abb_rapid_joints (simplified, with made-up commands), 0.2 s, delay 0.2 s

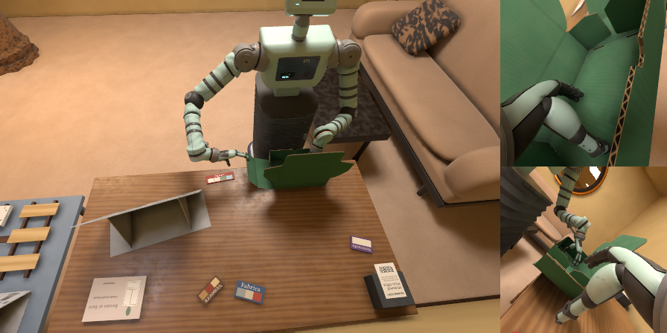R joints 23 59 -15 83 155 -97 -58, 426 -302 886, 0 47 -88, 1 88 47, 81, tips 13 -11 103, 18 89 104, 3 90 105. L joints 25 19 -38 107 41 -83 39, 434 32 779, 2 -1 -100, -81 58 -2, 81, tips 13 7 102, 18 -89 104, 3 -90 105. Torso joints 244. Base. Camera 1025 -322 1769, -54 7 -84, 10 99 2
T_ROB_R: MoveAbsJ [22.5,59.1,-14.6,83.4,155.2,-97.5,-57.9], v10, fine, tool0;
T_ROB_R: g_MoveTo 80.6;
T_ROB_R: Set_thumb [13.2,-10.8,103.1];
T_ROB_R: Set_index [17.7,89.2,104.0];
T_ROB_R: Set_middle [3.2,89.8,105.3];
T_ROB_L: MoveAbsJ [25.0,19.2,-38.1,107.2,40.6,-82.7,39.1], v10, fine, tool0;
T_ROB_L: g_MoveTo 80.6;
T_ROB_L: Set_thumb [13.0,7.2,102.5];
T_ROB_L: Set_index [18.0,-88.9,103.9];
T_ROB_L: Set_middle [3.4,-89.6,105.1];
Set_torso [244.0];
Set_base [0.0,0.0,0.0];

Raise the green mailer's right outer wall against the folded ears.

T_ROB_R: MoveAbsJ [22.5,57.1,-14.9,79.6,156.2,-99.4,-60.4], v80, fine, tool0;
T_ROB_R: g_MoveTo 80.3;
T_ROB_R: Set_thumb [13.1,-11.0,103.7];
T_ROB_R: Set_index [17.7,89.5,104.7];
T_ROB_R: Set_middle [3.2,89.8,105.6];
T_ROB_L: MoveAbsJ [25.3,19.0,-38.4,105.7,41.1,-82.5,38.7], v30, fine, tool0;
T_ROB_L: Set_thumb [12.0,6.2,102.5];
T_ROB_L: Set_middle [4.1,-90.9,106.0];
